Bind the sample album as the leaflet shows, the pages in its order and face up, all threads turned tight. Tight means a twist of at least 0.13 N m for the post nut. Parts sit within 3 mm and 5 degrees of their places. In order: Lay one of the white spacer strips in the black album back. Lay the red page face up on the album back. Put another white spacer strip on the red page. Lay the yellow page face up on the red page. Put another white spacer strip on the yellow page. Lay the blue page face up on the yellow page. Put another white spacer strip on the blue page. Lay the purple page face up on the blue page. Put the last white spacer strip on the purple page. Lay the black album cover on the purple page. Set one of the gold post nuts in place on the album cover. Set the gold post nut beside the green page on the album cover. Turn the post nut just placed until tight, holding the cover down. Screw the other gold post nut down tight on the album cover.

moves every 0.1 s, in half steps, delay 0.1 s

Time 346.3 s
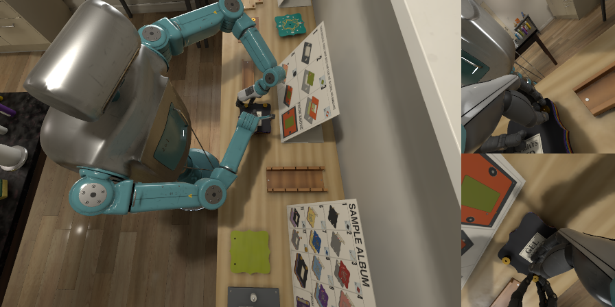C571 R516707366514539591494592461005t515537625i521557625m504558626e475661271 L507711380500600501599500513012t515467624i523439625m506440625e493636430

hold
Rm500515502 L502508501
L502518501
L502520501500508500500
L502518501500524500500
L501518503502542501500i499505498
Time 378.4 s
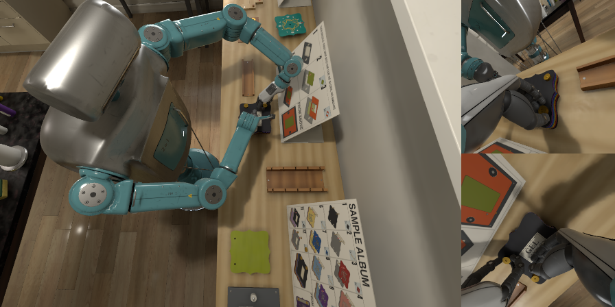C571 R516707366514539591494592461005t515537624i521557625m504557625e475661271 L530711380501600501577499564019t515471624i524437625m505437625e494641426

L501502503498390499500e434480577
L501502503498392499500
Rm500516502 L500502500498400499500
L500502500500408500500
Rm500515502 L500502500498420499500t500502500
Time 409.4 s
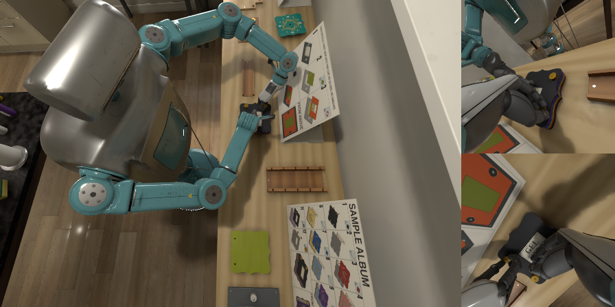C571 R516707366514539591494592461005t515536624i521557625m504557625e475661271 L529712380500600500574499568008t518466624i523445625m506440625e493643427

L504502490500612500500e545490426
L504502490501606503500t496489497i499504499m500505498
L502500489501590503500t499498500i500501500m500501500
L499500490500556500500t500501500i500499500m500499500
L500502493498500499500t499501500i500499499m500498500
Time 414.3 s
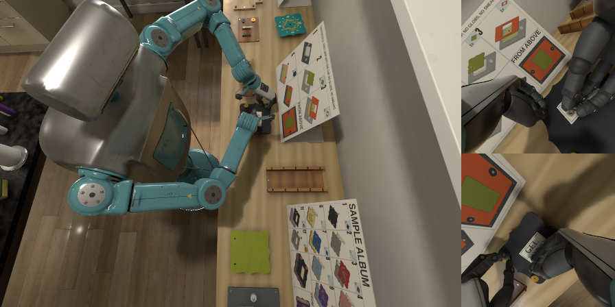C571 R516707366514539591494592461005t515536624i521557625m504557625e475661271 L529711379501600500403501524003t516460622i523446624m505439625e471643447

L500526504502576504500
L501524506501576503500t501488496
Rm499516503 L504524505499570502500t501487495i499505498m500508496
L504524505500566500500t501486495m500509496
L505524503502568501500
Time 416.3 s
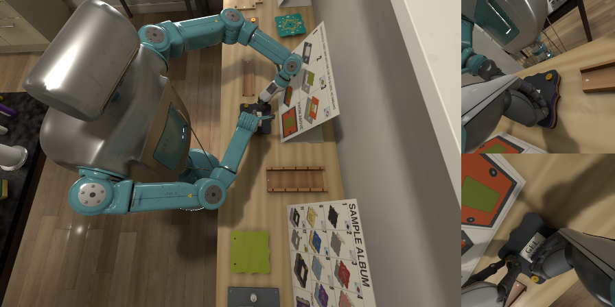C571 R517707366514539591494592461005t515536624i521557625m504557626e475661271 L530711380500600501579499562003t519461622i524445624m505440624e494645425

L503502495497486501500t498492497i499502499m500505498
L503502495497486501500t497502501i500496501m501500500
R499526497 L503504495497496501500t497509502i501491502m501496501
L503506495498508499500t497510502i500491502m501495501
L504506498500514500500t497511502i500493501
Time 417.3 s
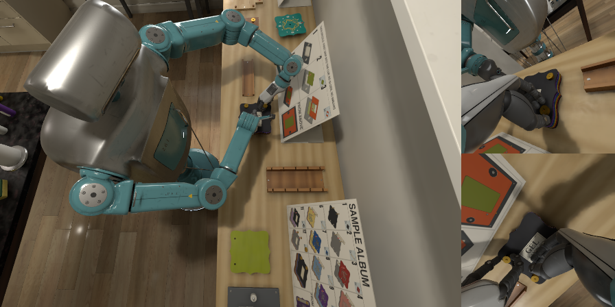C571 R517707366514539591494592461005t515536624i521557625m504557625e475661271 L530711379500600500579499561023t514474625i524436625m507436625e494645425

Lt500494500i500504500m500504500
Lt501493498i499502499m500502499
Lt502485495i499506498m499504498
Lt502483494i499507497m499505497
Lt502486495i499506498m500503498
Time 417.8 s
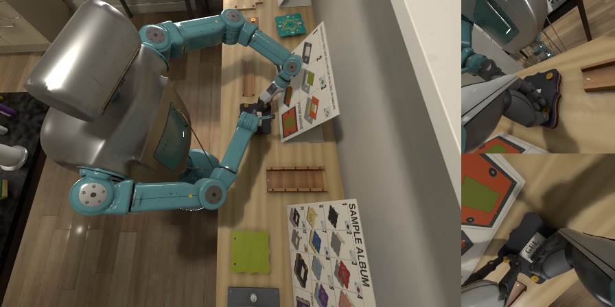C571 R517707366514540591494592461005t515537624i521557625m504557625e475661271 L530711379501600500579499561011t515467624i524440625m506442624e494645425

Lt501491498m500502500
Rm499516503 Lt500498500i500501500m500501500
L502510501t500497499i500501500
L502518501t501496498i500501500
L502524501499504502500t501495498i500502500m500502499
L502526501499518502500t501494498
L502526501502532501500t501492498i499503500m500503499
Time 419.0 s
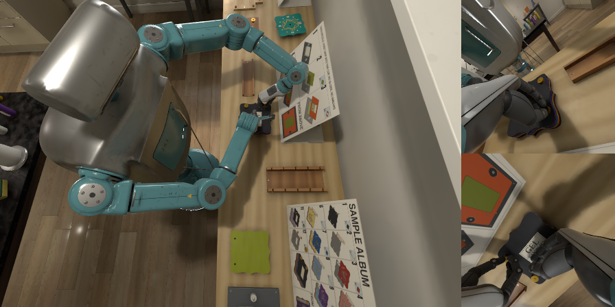C571 R516707366514539591494592461005t515536624i521557625m504557626e475661271 L530711379500600500598500520003t517461623i523443624m506444624e499645416

L502526501502566501500
L502526501502558501500t498494498m500501499
L502526501499544502500
Rm499515502 L502526501499526502500
Lt498494498
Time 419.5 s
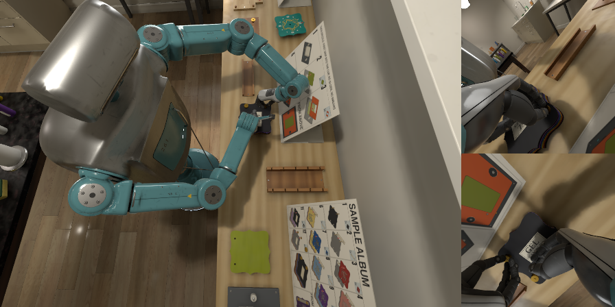C571 R516707366514539591494592461005t515536624i521557625m504557626e475661271 L530711379501600501595500469002t519461623i523442624m506444624e502644410

Lt498493497m500502499
Lt498492497
hold
Lt498491497i500505499m500503499
L502520501497498501500t498490497
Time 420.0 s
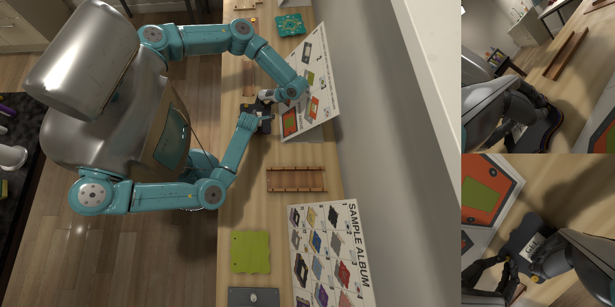C571 R516707366514539591494592461005t515536624i521557625m504556625e475661271 L530711379500600501594500465003t519461623i523442624m506445623e502644410

Rm500516503 L502510501497492501500e500496504
L502504501499488502500t498491497i499504499m500502499
L502504501500484500500t498499499i499500500m500497500
Rm500517504 L502506501500476500500t498507501i500494501m501492502
L502506501500464500500t498510501i500493501m501491502
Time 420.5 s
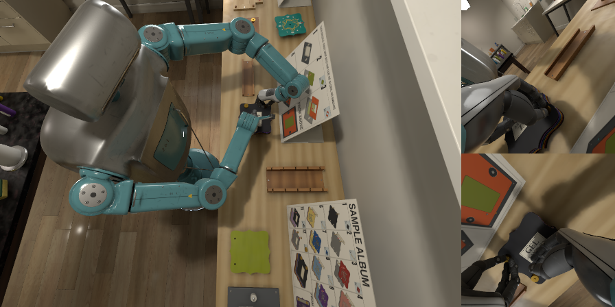C571 R516707366514539591494592461005t515537624i521557625m504556625e475661271 L530710379500600501596500473002t517461623i523443624m506444624e502643411

L503508502499450502500t498511502i501491502
L503508502497436501500t498509501
L503504502498428499500t499506501i500499500
Rm499515502 L503502502500424500500t500501500
Rm499514502 L503502502499430502500t501498500e478498543
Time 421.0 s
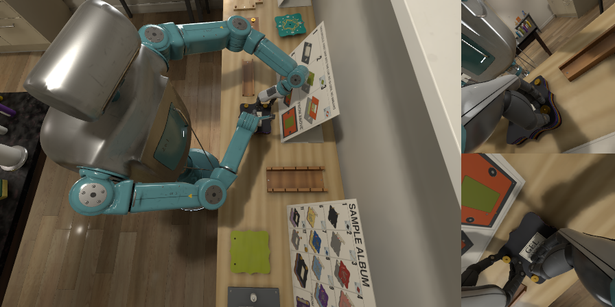C571 R516707366514540591494592461006t515536624i521557625m504558626e475661271 L530711379501600500598499521022t514473624i524435626m507436626e499645416

L503502502499442502500
L503502502500462500500
L502504501498484499500t500499500
Rm500514502 L502504501498496499500t500495500i500505500m500506500
hold
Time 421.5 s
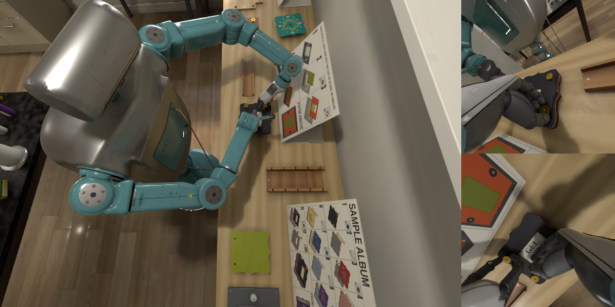C571 R517707366514540591494592461005t515536624i521557625m504557626e475661271 L530711379500600500579499561020t515471624i524436625m507436626e494645424

Lt500499500i500505500
Lt500495498i500501499m499501498
Lt501485495i499505498m499504497
Lt502477492i498509496m499508495
hold
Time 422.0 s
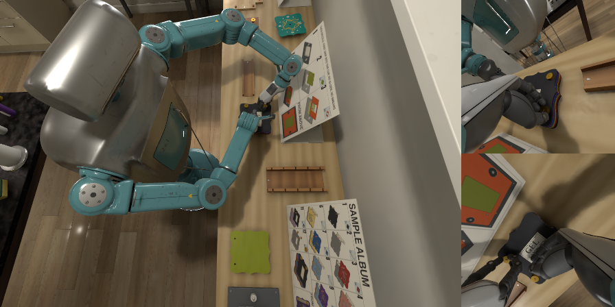C571 R517707366514540591494592461005t515536624i521557625m504557625e475661271 L530711379501600500579499561011t515467624i524440625m506442624e494645425

Lt502487496i499507498m500505498
Lt502490496i500503499
Lt502489496
L502512501t502488495i499503499
L502520501t502487495i499504499m500505498
L502524501502510501500t502486494
L502524501502524501500t502487495
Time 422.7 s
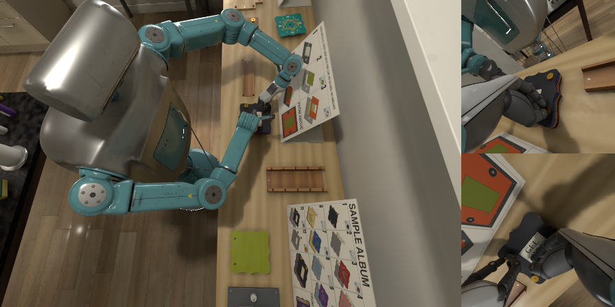C571 R516707366514539591494592461005t515536624i521557625m504557625e475661271 L530711379501600500580499561003t516462622i523444623m506444623e494645425

L502524501502542501500m500504498
Rm499515503 L502526501500556500500t500488495i499503499
L501524503500564500500t500489496
L499524502502568501500m500502499e521502459
L499524502502568501500e519500462
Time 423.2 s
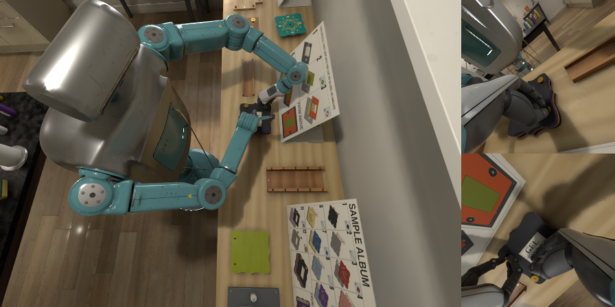C571 R516707366514539591494592461005t515536624i521557625m504557625e475661271 L530711378501600500598499521003t519462623i522443623m506445623e498645417

L501524503499568502500t498488495m500502499e514502466
L501524503499562502500e510504473
L501526503500552500500e507504481
L501526503500536500500
Lt498488496i500505499
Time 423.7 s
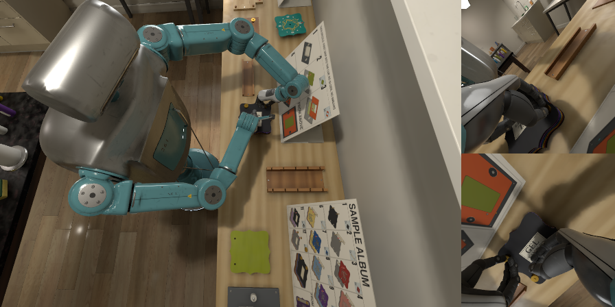C571 R516707366514539591494592461005t515537624i521557625m504557625e475661271 L530711378500600500595500469001t519461622i522443623m506447622e502644410

hold
Rm500515502
L502526504
L502524504
L502516504500496500500t498490496i500504499
Rm499516503 L502506504500490500500t498491496
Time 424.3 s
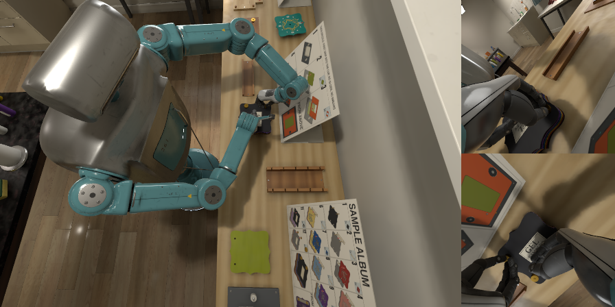C571 R516707366514539591494592461005t515537624i521557625m504556625e475661271 L530711378501600500594500466000t519460622i522443624m506447622e502643410

L502504504499486502500t497495498i500501500m500497501
L502504504499482502500t498504501i501497501m500492503
L501506503500470500500t498510502i501493501m500489503
L502506501500458500500t499511503i501492502
L503506502500442500500t499511502m500495501
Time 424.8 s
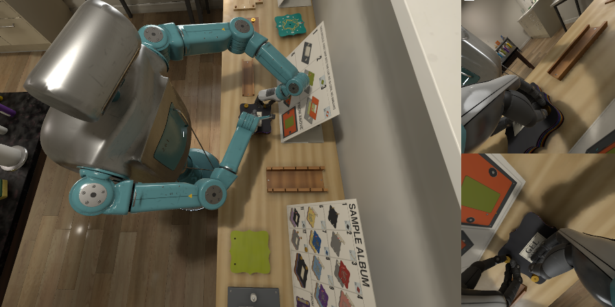C571 R517707366514539591494592461005t515537624i521557625m504556625e475661271 L530711378500600501599500485009t516463623i524439625m506439624e502644411

L505508503498430499500t499509502i500498501
L505504503498426499500t500505501e479502541
Rm500517504 L503502502499426502500t500501500i500501500
L503502502499436502500t500498499
L503502502498452499500
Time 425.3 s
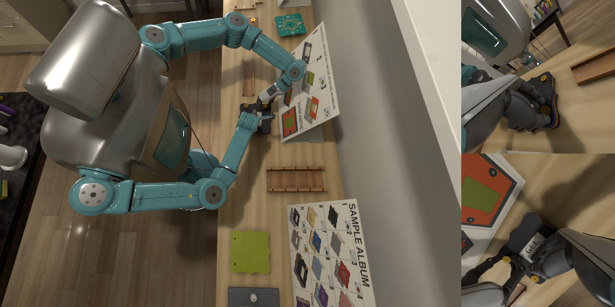C571 R517707366514539591494592461005t515536624i521557625m504557626e475661271 L530711379500600501589500546023t515473625i524435626m506436625e497645420

L503502502498472499500t500498500
L502504501t500497500i500504499m500502500
Rm500515502 L503504499t500496500i500506499m500504500
Lt500495500i500505500m500504500
Rm499514502 Lt500500499m500504500
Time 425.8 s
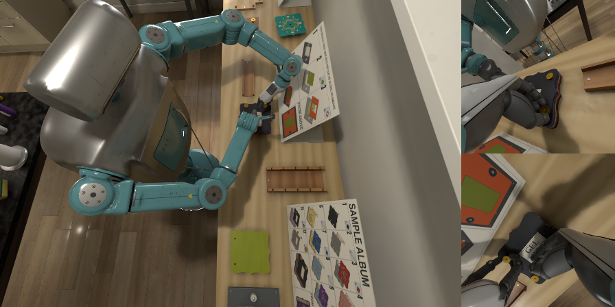C571 R516707366514539591494592461005t515536624i521557625m504558626e475661271 L530711379501600500579499561016t515470625i524440625m506438625e494646425

Lt501488496i499504498m500504498
Lt503477492i498509496m500508496
Lt503473490i498512495m499509495
Rm500515502 Lt503482493i498508497m499505497
Lt502484494i499506498m499506497
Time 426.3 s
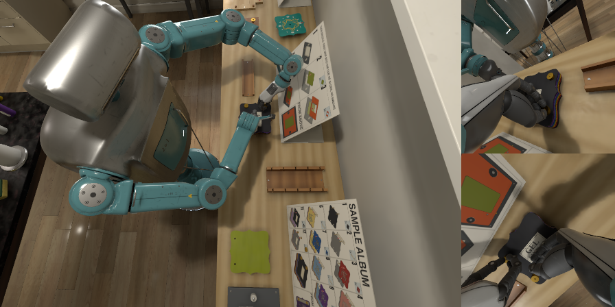C571 R517707366514539591494592461005t515536624i521557625m504557626e475661271 L530711379501600500579499561002t515462622i523444624m506443623e494645425

Rm500515502
L502508501t503483493i499507498m500505498
L502516501t502484494i499506498m500504499
L501524503500502500500t502487495i499505498m501502499
L501524503502516501500t501489496i499504499m501501500
L501526503502534501500t501491497i499503499m501499500
Rm499516504 L499524502502550501500t500493497i499502499e524502463
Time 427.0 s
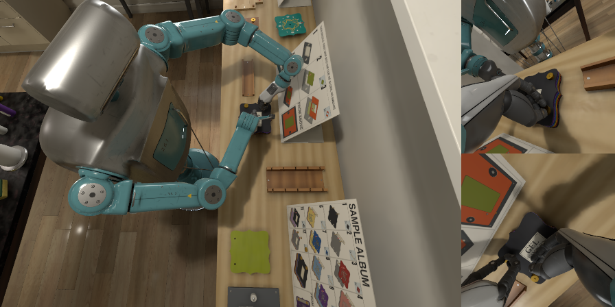C571 R516707366514539591494592461005t515536624i521557625m504556625e475661271 L530711379501600500582499557001t516461623i524444624m506446622e495646423

Rm499517504 L499526502502560501500t499494498i499502500m500498501
L500524504501566503500
L500524504499568502500t499490496i499504499m500501500
L501524503500568500500t499488496i500504499
L501526503500566500500t499489496
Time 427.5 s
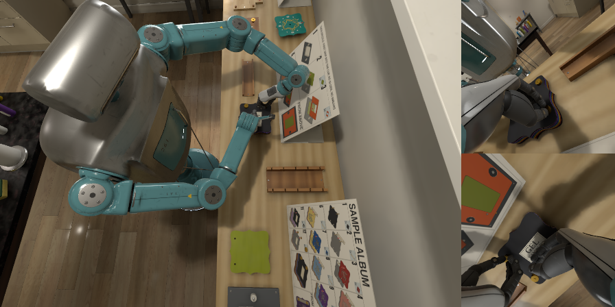C571 R516707366514539591494592461005t515536624i521557625m504557626e475661271 L530711378500600500600500509002t518461623i522444624m506445623e500645414

L501524503502558501500
Rm499515502 L502526504500544500500
L502526504500526500500e503500492
hold
Lt498491497m500499500
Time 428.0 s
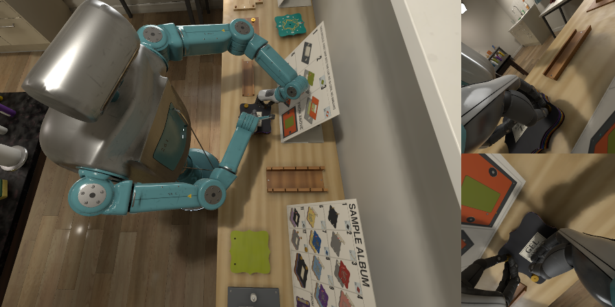C571 R516707366514539591494592461005t515536624i521557625m504557625e475661271 L530711378500600500594500466001t518461622i523443624m506446622e502644410

hold
hold
L502514504499496502500
Rm500515503 L502506504499490502500i499504499
L502504504498486499500t499496498i500501500m500498501
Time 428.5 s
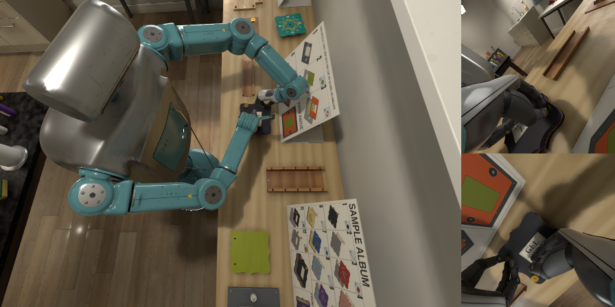C571 R516707366514539591494592461005t515536624i521557625m504557625e475661271 L530711378500600501594500467001t517461623i523443624m506446622e502643410

L502504504498482499500t499504501i500496501m500493502
L503506502500470500500t499510502i501493501m500491503
Rm500515502 L503506502500458500500t499511502i501492501m500491502
L503506502500442500500t499511502i501493501m500495501
L503506502499430502500t500508501i500498500
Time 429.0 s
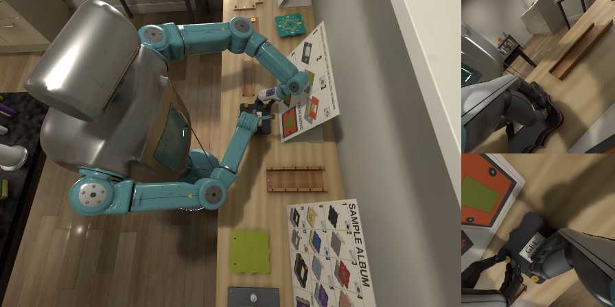C571 R516707366514539591494592461005t515536624i521557625m504557625e475661271 L530711378501600501599499490013t515466623i524437625m506437625e501644412

L503504502499426502500t500502500e480500539
L505502503500426500500t500499500
L503502502500436500500t500498500
L502502501498452499500
L503502502498474499500
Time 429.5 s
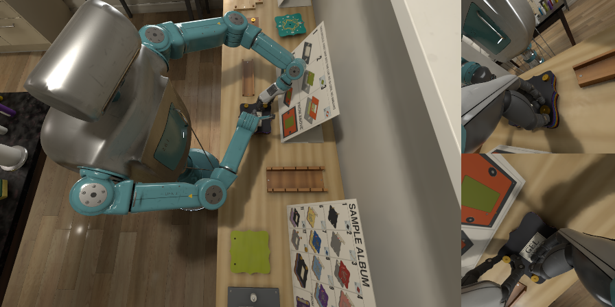C571 R516707366514539591494592461005t515536624i521557625m504556625e475661271 L530711379500600501586499551021t515472624i524435625m506435625e496645422

Rm499516504 L503504502t500497500i500501500m500502500
L503504499499498502500t500495500i500504500m500504500
Rm499516503 L502504501t500495500m500504500
Lt500501500i500504500m500504500
Rm500515502 Lt500498499m500501500
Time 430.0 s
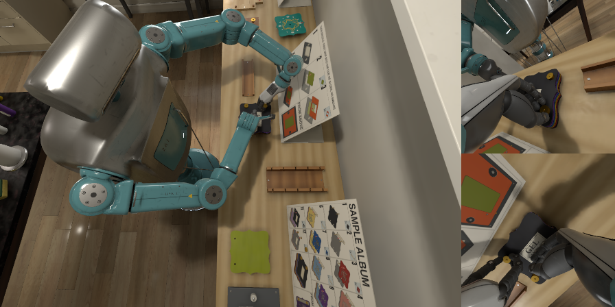C571 R517707366514539591494592461005t515536624i521557625m504558626e475661271 L530711379500600500579500561015t515469625i524438625m506439625e494645424

Lt501489497i499503499m500503499
Lt502478492i498507497m500507496
Lt503476492i498509497m500508496
Lt503481493i499508497m500505497
Lt502489496i500503499m500504498
Lt502488495i500503499
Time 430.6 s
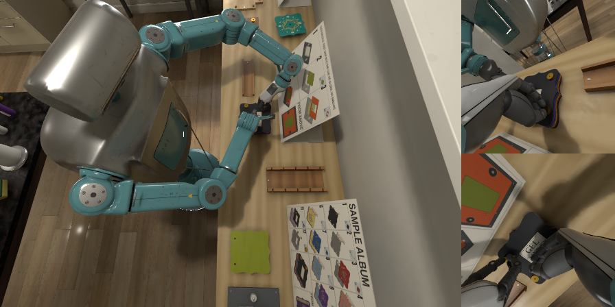C571 R516707366514539591494592461005t515536624i521557625m504557625e475661271 L530711379500600500579500561002t515461622i523444623m507443623e494645425

Lt502487495m499505498
L502508501t502486495
L502516501t502485494i499504499
L501522503500504500500t502487495i499503499
L499524502500516500500t502488495m500504498
L500524500502532501500t502489496i500502500m500503499
L500524500502550501500t501490497
L499524502502562501500m500502499
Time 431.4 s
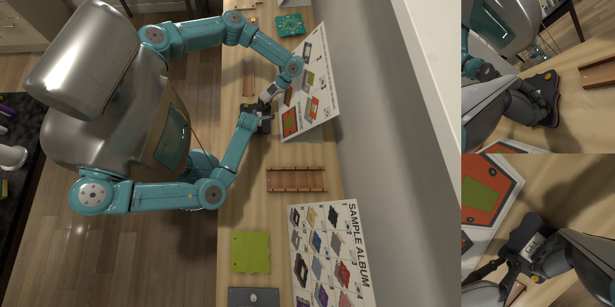C571 R516707366514539591494592461005t515536624i521557625m504557625e475661271 L530711379501600500586499552002t516461622i523444623m506444623e496645422

L499526502502566501500t499490496e522502457
L500526504502568501500t498491496i500502499m500499500e519500460
L500526504500568500500t498492497i500501500e514502466
L500526504499566502500e511504471
L501526503501558503500t498488495i500504499m500501499
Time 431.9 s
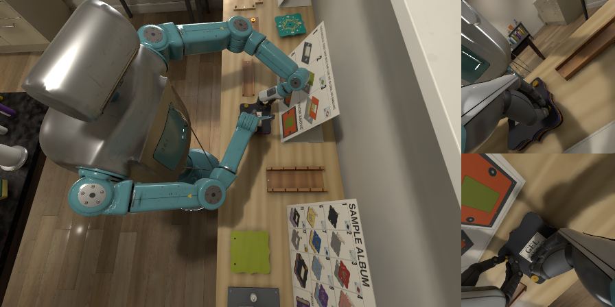C571 R516707366514539591494592461005t515536624i521557625m504557625e475661271 L530711378501600500600499497002t519461623i523442623m506445622e501644413

L501526503502544501500t498486495m500502499
L501526503500526500500
Lt498485494i499505498m500502499
hold
Lt498486494i499505499m500501500
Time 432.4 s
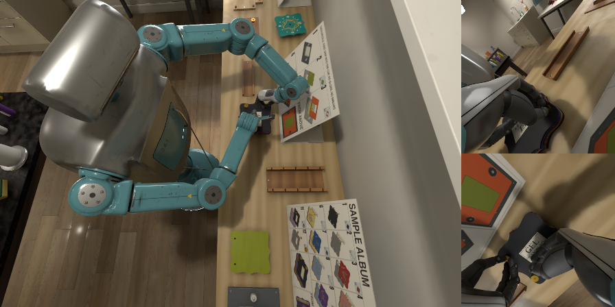C571 R516707366514539591494592461005t515536624i521557625m504557625e475661271 L530711378501600501594500466000t520460622i523442623m506447621e502643410

hold
Rm499516503 L501520503499498502500
L501510503499494502500
L501504503497488501500t498489495i500504499m500499500
L501504503497484501500t498498499i501500500m500494502
L501506503500476500500t498508501i501495501m501490503
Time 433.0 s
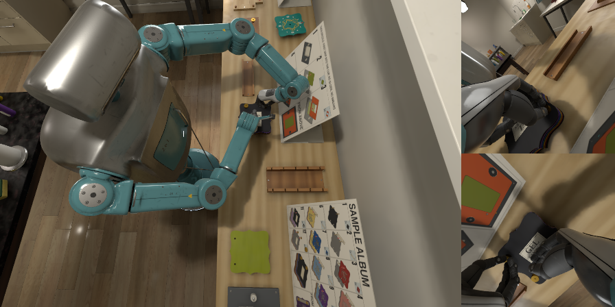C571 R517707366514539591494592461005t515536624i521557625m504557626e475661271 L530710378500600500595500470000t518459622i523442624m506448621e502644410

L502506501500464500500t498511502i501494501m501489503
L503506502500450500500t498512502i501492502
L503506502500436500500t499512502i500496501m500497501
L503504502499428502500t499508502i500499501e482500536
Rm500515502 L503502502497424501500t500501500
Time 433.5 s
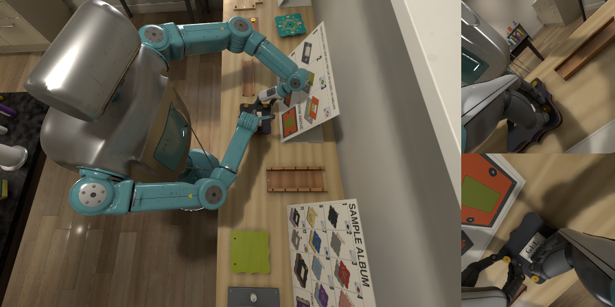C571 R517707366514539591494592461005t515536624i521557625m504557626e475661271 L530711379501600501600499508021t515471624i524435625m507436625e500645414

L505502503498430499500t500497500
L503502502500442500500
L503502502499462502500
Rm500516503 L502504501
L502506501500496500500t500495500i500506500m500504500
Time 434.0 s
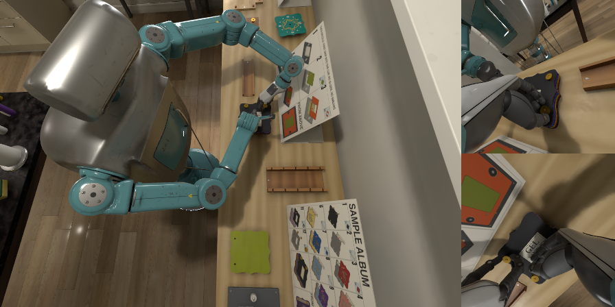C571 R516707366514539591494592461005t515536624i521557625m504556625e475661271 L530711379500600501580500559020t515471624i524436626m506436625e494645424

hold
Lt501500500m500505500
Lt501495499i499503499m500501500
Rm500516504 Lt502485495i498507497m500504498
Lt502482494i498508497m500505497
Rm500516503 Lt501490497i499504498m500501499
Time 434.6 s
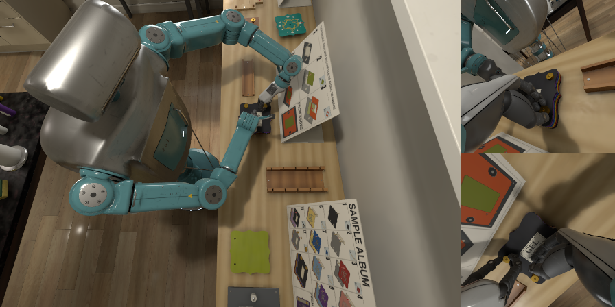C571 R516707366514539591494592461005t515536624i521557625m504557625e475661271 L530711379500600501579499561013t515468624i524440626m506441625e494645424

Lt502495499m500499500
Lt501500500i500502499
Lt501499500
L502512501t501498500i500502500
L502520501t501496499i500503499m500501499
Rm500515502 L502524501499508502500t501496499m500502499
L502524501499524502500t501495498i499504498
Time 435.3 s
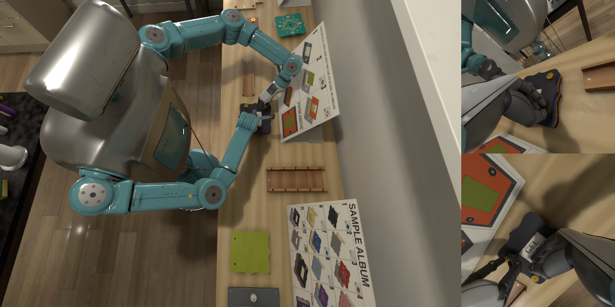C571 R516707366514539591494592461005t515536624i521557625m504557626e475661271 L530711379501600500580499561005t515461622i524442625m506441623e494645424

L500524500501542503500t501494499i499505499
L500524500502556501500t500497499i499504499
Rm499516503 L500524500502564501500t499501501i500503500m500499501e524500456
L500524500501568503500
L500524500501568503500t498499500
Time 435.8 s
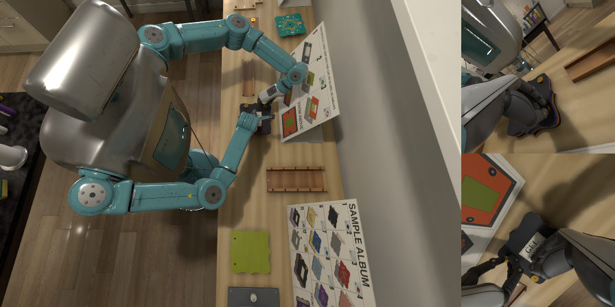C571 R516707366514539591494592461005t515536624i521557625m504557625e475661271 L530711379501600501598499521005t518461622i524440625m506442624e498645417

L498524499499568502500t498498500
L498524499499564502500t497497500i499505499m500501500
L500524500501552503500t496496499i498506498
Rm499516503 L500524500501536503500i498507498m500502499
Lt495495499
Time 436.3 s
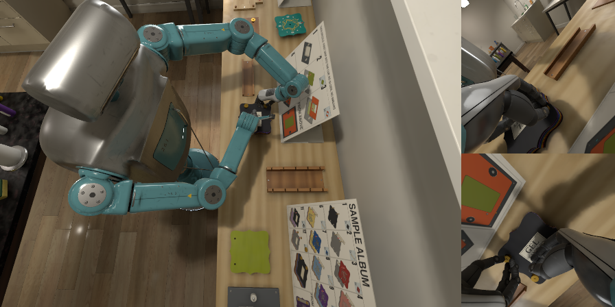C571 R516707366514539591494592461005t515536624i521557625m504557625e475661271 L530711379501600501595499470005t521461622i524439626m506441624e502644411

Lt495494498i499509497m500503498
Lt495493498
Lt495492498m500504499
L500522500t495491497i498510497m500505498
L498512499498498503500
Rm500516503 L498504499498492503500t496490497
L501504498499486502500t495494498i499506498m499502499
L500504500499480502500t497503501i500497500m500497501
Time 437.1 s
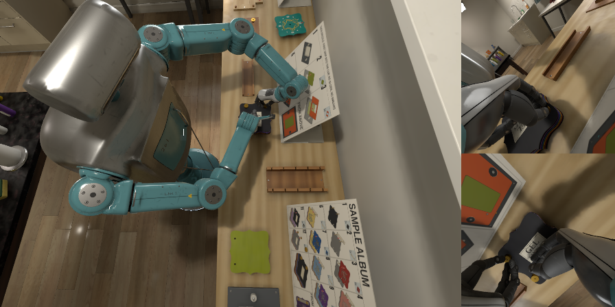C571 R516707366514539591494592461005t515536624i521557625m504557625e475661271 L530711379501600500595499468003t519461622i523444625m507442624e502644411

Rm500516503 L503506499499470502500t497509502i501492501m500493502
L503508499499458502500t498510502i501491501e495500511
L503508502500442500500t498511502i501492501e492500521
L505508503500430500500t498512502i500497500e485504531
L505506503499424502500t499510501i500500501e481504538
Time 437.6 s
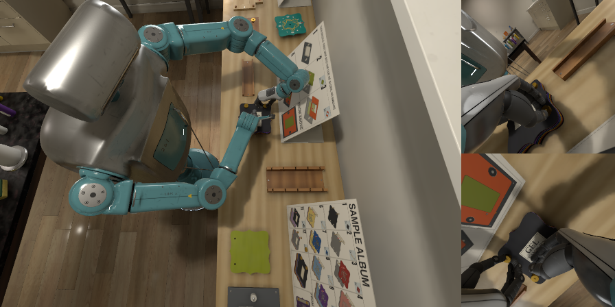C571 R516707366514539591494592461005t515536624i521557625m504557626e475661271 L530711378501600500600499501015t516467624i524436625m506436625e501644414

L503502502499426502500t500504500i500501500
L503500502498436499500t500498500
Rm500515502 L503502502498450499500t501496500
L503504502500472500500
Lt500496500i500503500m500503500
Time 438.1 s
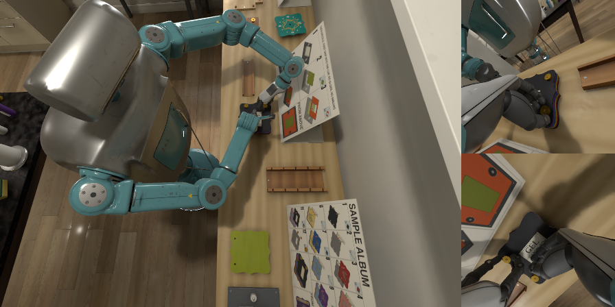C571 R516707366514539591494592461005t515536624i521557625m504557626e475661271 L530711379501600500582499558022t515473625i524436625m506436626e495645424

L503504499t500494500i500505500m500506500
Li500505500
Rm499516503 Lt500496499i500501500m500501499
Lt501490497i499503499m500502498
Lt502485495i499505498m499505497
Lt502484494i499507497
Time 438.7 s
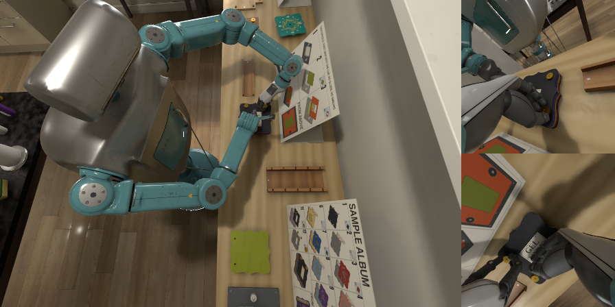C571 R517707366514539591494592461005t515536624i521557625m504557625e475661271 L530711379500600501579499561014t515469625i524439626m506440625e494645424

Lt502485495
Rm500516503 Lt501491497i499504498
Li499502500
L502508501t501493498
L502516501t501492498i500502500
L502522501500502500500t501491497i500503499m500502499
L502524501500516500500
